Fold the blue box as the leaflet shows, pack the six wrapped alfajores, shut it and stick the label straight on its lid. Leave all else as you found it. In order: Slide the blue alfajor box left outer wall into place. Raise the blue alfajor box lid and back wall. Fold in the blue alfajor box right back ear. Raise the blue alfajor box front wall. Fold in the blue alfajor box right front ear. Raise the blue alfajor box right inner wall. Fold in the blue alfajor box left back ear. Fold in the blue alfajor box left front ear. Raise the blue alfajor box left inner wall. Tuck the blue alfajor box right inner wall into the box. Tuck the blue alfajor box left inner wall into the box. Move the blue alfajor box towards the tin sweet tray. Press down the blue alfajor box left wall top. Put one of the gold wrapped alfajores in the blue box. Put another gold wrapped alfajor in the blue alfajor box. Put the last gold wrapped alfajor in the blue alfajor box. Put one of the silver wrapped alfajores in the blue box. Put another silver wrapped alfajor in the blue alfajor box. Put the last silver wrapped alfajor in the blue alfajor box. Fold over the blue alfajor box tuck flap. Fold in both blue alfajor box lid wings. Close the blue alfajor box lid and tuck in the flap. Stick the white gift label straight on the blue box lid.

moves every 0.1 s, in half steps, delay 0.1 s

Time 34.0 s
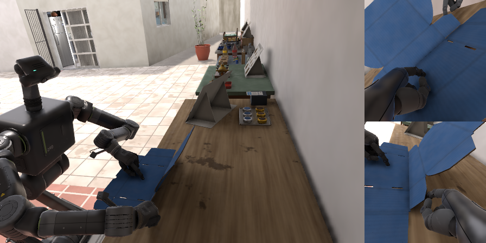C525 R454661396476593530565493575000t532578594i529610622m506540564r490537558l478537555e376621371 L430669471520597489411522539000t533422594i529388620m505460564r490462559l478462554e410651561

hold
R501498504
hold
hold
R491514496505496497500
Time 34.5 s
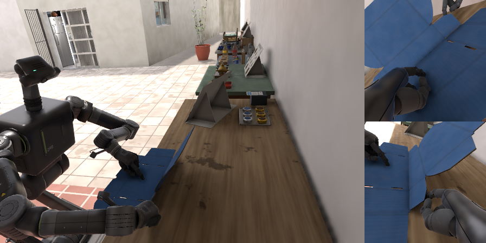C525 R454661397476593530565493575000t532578594i529610622m506540564r490537558l478537555e376621371 L430669471520597489411522539000t533422594i529388620m505460564r490462559l478462554e410651561

R480528493509494494500
R469528494509496494500
R468508502503500495500 Li496535506
R460486513497504497500
